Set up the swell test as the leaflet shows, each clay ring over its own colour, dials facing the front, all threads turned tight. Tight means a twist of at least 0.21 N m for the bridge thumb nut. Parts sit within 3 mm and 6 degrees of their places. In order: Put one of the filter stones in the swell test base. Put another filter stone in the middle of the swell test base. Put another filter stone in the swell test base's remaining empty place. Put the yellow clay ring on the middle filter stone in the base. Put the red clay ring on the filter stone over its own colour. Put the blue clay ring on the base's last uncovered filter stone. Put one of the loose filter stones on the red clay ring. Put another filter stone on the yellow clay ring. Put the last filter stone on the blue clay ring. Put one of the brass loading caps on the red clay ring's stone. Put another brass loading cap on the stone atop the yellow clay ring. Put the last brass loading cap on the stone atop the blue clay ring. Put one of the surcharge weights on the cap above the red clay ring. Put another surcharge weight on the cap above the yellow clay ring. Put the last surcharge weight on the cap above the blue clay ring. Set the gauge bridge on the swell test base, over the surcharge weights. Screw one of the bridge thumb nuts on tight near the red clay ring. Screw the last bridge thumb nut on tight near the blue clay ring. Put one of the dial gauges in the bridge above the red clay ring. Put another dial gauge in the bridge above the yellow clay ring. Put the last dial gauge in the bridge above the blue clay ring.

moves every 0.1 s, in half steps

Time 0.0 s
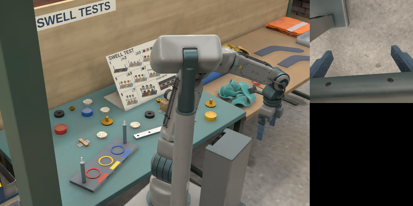C532 R613722561500600500561500580110e535633532

hold
R500496500
R500484500e500484500
R500466500e500466500
R500450500e500454498
R500444500e498454496
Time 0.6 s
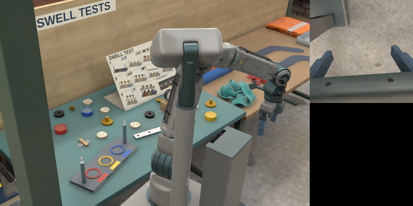C532 R613716561500600500561500580110e535628532

R500450500e498456498
R500454500e500456500
R500458500e500456502
R500458500e500456500
R500458500e500456500
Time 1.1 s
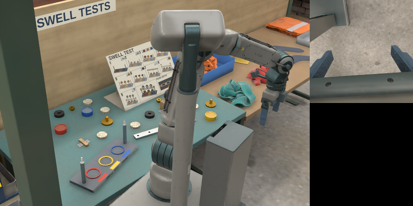C532 R613704561500600500561500580110e535617532

R500462500e502456502
R500474500e502462504
hold
hold
hold
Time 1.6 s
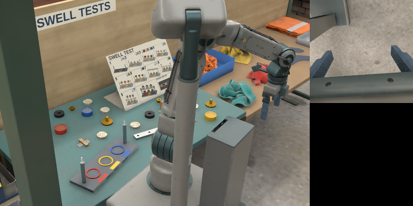C532 R613699561500600500561500580110e536610532

hold
hold
R473504510
R442510523500500500495
R407516536
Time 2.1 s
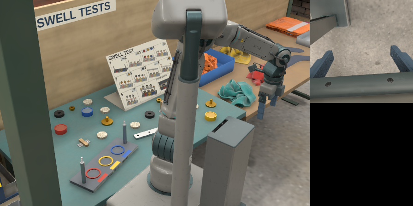C532 R608700563500600500561500580105e533609530

R389520542500500500497
R379522545
R379522545500502500496
R379520545
R380522547500502502497
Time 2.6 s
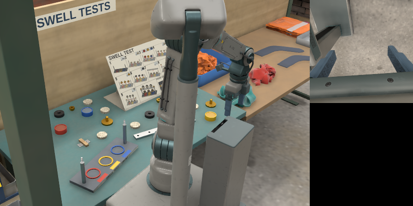C532 R579705575501600500561499579098e524607518

R378522547500500502500
R380522547500500502497
R379522545
R380522547500500502497
R380522547
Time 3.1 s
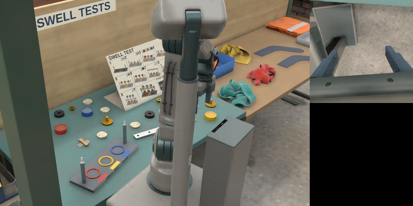C532 R549711586500600500561500579089e522607516

R380522547500502500497
R380522547
R378522547500500502496
R378524547500500502500
R380524547500500502497
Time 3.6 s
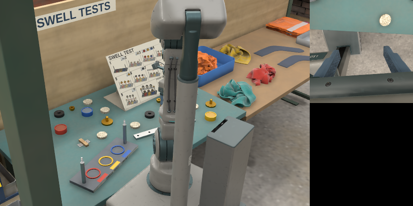C532 R518716598501600500562500579082e518607526

R380522549
R380522549500502502497
R380522547
R380522547500500502497
R380522547e460526570
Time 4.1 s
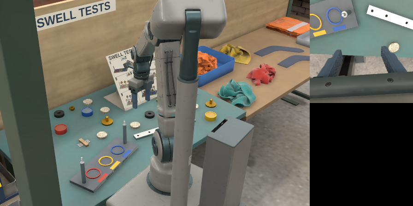C532 R491722609500600499563500578073e510611543

R380524547502500500497e456532570
R382528546
R384536546500502502497
R391554542500500502500
R403576539
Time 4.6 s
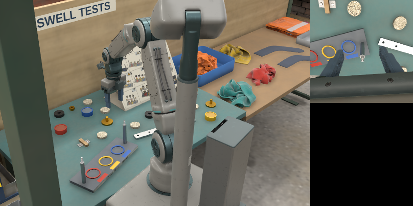C532 R459731622500600499563500578067e496622561

R422596531
R440610525
R459620518
R475620512502502502497
R488600505502502500497
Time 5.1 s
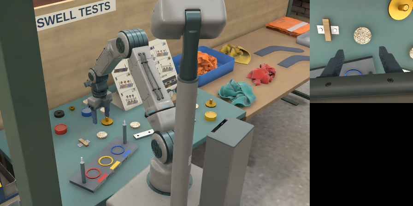C532 R444755627500600499563500578066e482639576

R498572502
R500538500
hold
hold
hold
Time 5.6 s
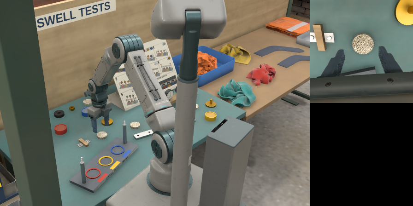C532 R443768627500600500563500577064e479645580

hold
R502522504
R505544506
R505556506
R502548504
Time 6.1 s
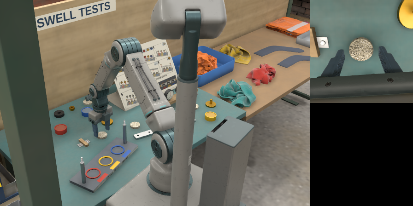C532 R444776629500600500563500577064e477649582

R500530500
hold
R500500500
R502498500500500502474
hold
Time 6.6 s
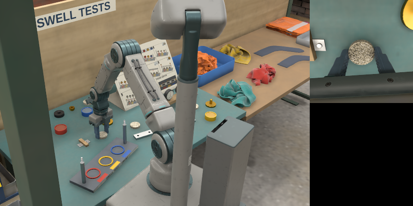C532 R444779628500600500563500577047e477651584

R500500500
hold
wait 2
R501480486500504500500
R499460468500510500500
R498450432500518500500
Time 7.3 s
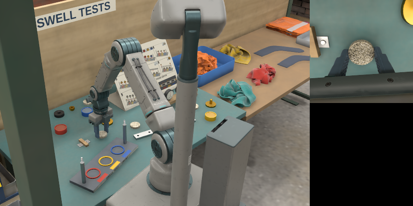C532 R444775626499600500566500575047e477648581

R499456402500526498500
R500466384500532498500
R499472378498536498500
R501476375498536500500
R501478375498536500500
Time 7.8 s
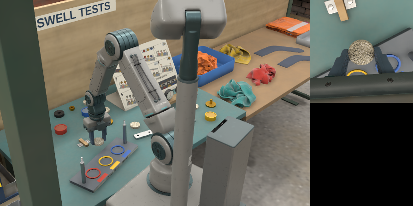C532 R444767598500600500584500555047e474633563

R501480375500536500500
R499484376500536498500
R499492376500534498500
R500502382498532500500
R500516408498526500500
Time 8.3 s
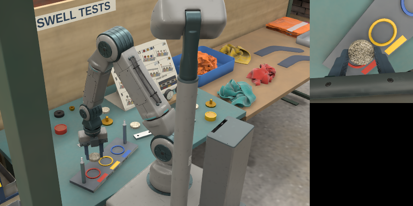C532 R443764567500600500596500527047e471625543

R501528440500518500500
R502524472500510500500
R499510490
hold
hold
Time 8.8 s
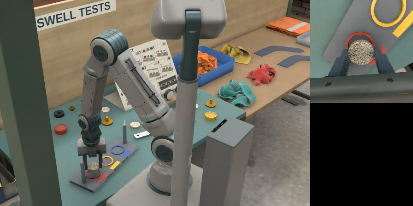C532 R443768558500600500598500518047e467626540

hold
R498514500
R496528500
R494534501
R496528500
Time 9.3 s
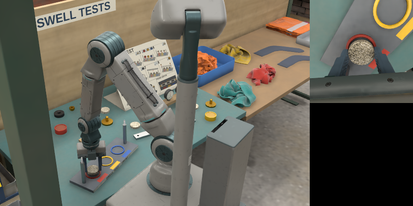C532 R443772559500600500598500519047e463629542

R500518500
R502510500500500500512
R500504500
hold
hold
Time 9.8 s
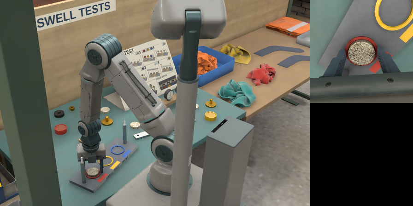C532 R443775558500600500598500519059e462632544

hold
hold
R499476512
R497454530500498500500
R492452569
R487468602500496500500
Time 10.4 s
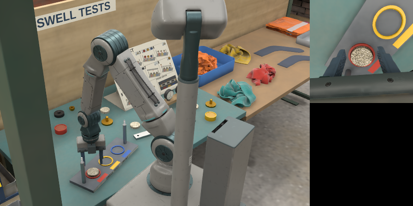C532 R441767567500600500598500520059e466628543

R483484624500496500500
R485492628500494500503
R491496627500494500500
R497498629500494500500
R511498628500494500500
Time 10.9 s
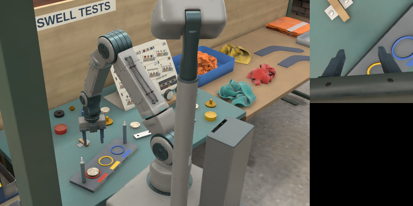C532 R439766600500600500597500525062e469633559

R527498624502494500500
R546498618502494500500
R560498613500494500500
R573496604500494500500
R585498595502494500503
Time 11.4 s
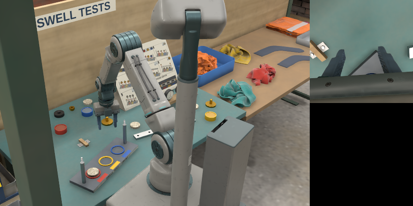C532 R453765628500600500595500530062e478640574

R594498584502494500500
R601502578500494500500
R603508575500494500500
R597518572
R575532554500496500500
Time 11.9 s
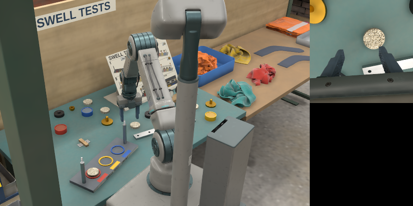C532 R478767647500600500594500534065e492645586

R547538536
R521528516
R506512505502500500500
hold
hold
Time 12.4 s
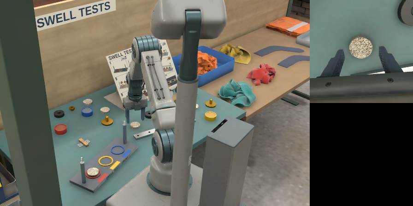C532 R483772650500600500594500535065e495650591

hold
R500514498
R500526498
R500534498
R500530500
R500518498
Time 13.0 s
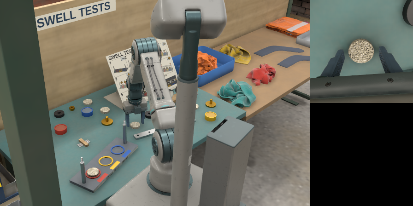C532 R483778650500600500594499535065e495653593

hold
hold
R500500500500500500473
hold
hold
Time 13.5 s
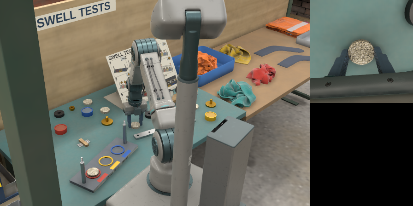C532 R483779650500600500594500535047e495654593

hold
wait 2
R490478495
R475460486
R445452467
R419462449
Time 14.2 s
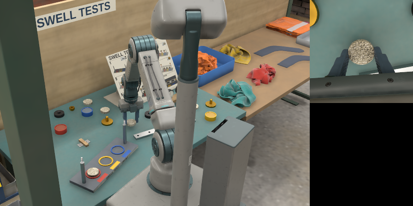C532 R475772646500600500594500535047e492649589

R400472440
R398480437
R403482428
R413484419
R430482406
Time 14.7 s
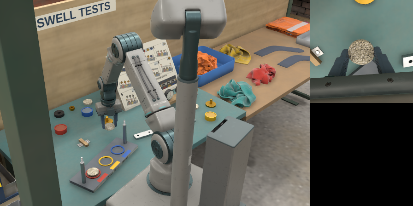C532 R451767628500600501594499535047e479642577

R449484394
R472482386
R494484382
R514484382
R528488383
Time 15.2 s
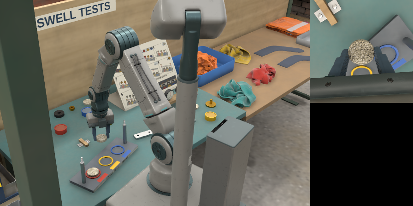C532 R448763599500600501594500535047e475631561

R534496385
R533506391
R525522418
R516534448
R506528479
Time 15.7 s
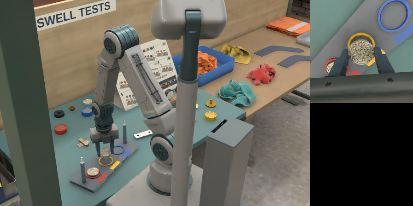C532 R454767578500600500594500535047e475626553

R501512494
hold
hold
hold
hold
R500512500
